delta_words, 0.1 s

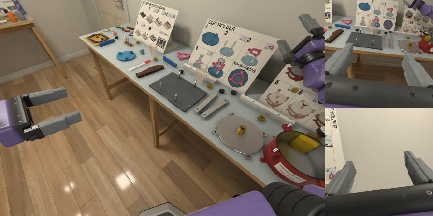R 488 205 559, -12 -32 94, -5 -94 -32, 94. L -234 253 231, 75 20 64, 65 2 -76, 94. Base. Head -16 49. Camera 548, 0 75 66, 100 0 0

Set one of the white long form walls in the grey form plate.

R right 10 down 137 away 3 tipnear 28 ccw 3 tipleft 30 L right 0
